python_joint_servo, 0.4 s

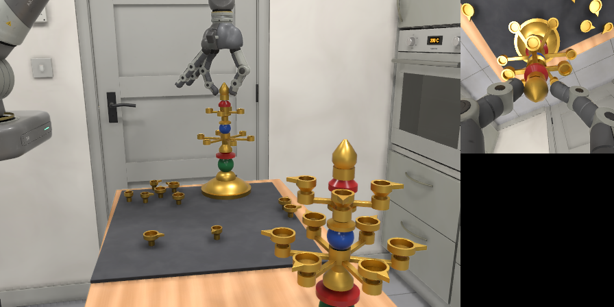R joints 7 32 31 80 -42 86 -156, 653 144 317, 0 0 -100, -91 41 0, 31, tips 0 -28 176, 30 125 157, 0 26 178, -30 125 157. Torso joints 841. Base. Camera 616 -1077 438, 4 97 -25, 100 -5 -2
arm.servo_j([0.120, 0.564, 0.534, 1.388, -0.725, 1.500, -2.723])
arm.gripper.move(0.031)
arm.move_thumb(0.000, -0.028, 0.176)
arm.move_index(0.030, 0.125, 0.157)
arm.move_middle(0.000, 0.026, 0.178)
arm.move_ring(-0.030, 0.125, 0.157)
torso.move(0.841)
base.move(0.000, 0.000, 0.000)

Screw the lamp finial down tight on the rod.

arm.servo_j([0.133, 0.577, 0.558, 1.376, -0.749, 1.520, -2.892])
arm.gripper.move(0.025)
arm.move_thumb(0.000, -0.027, 0.176)
arm.move_middle(0.000, 0.019, 0.178)
